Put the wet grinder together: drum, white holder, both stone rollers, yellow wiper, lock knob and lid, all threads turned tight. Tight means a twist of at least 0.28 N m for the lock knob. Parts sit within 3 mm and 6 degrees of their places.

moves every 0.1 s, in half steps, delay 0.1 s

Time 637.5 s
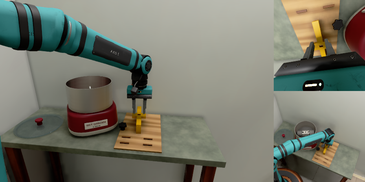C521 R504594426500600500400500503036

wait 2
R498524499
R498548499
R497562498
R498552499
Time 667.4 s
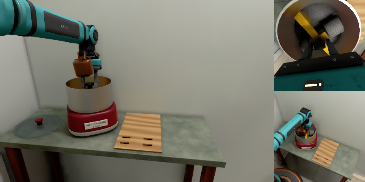C521 R446566435500599489600500500046

R501498498500452500500
R501498498500406500500
R501498498500374500500
R503498499500366500500
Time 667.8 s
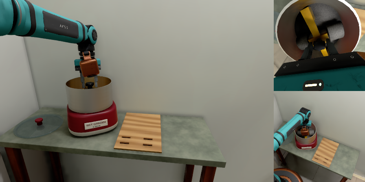C521 R446566435504599490594500535046

R503498499500366500500
R502498501500366500500
R500496500502366501500
R500496500502368501500
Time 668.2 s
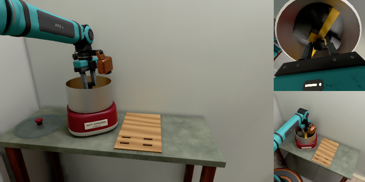C521 R446566436509599495537501593046

R500498500503372499500
R500498500501372498500
R499498502501374498500
R497498501500374500500
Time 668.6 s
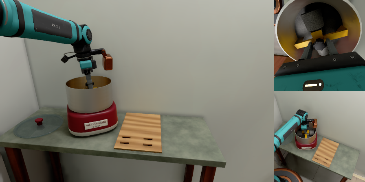C521 R446566436510599504458500591046

R498498499502376501500
R498498499502376501500
R498498499502378501500
R497498498500378500500
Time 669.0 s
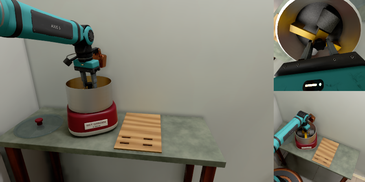C521 R446566436504599510407500536046

R498498499500378500500
R499496497500376500500
R497498496500374500500
R497498496500372500500
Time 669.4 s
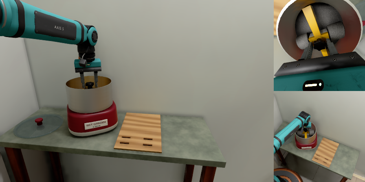C521 R446566436496599509408500462046

R497498496500372500500
R499498497499372502500
R499498497499370502500
R499498497499368502500
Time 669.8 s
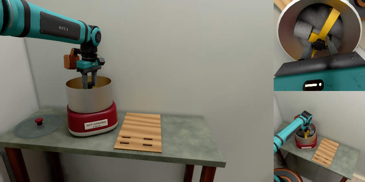C521 R445566436491599504463500407046

R498498495500366500500
R498498495500370500500
R500498496500406500500
R501498498500450500482
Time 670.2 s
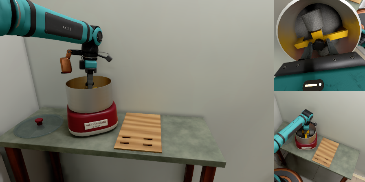C521 R445566435490599496541500409046

hold
R499498497500496500500
hold
hold
hold
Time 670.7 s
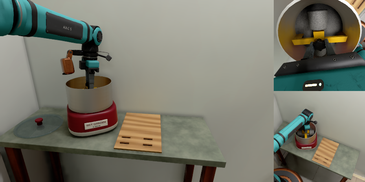C521 R445566436491599495554500416035

R499498497500544500490
R498498499500586500500
R498498499500618500500
R500498500500624500500
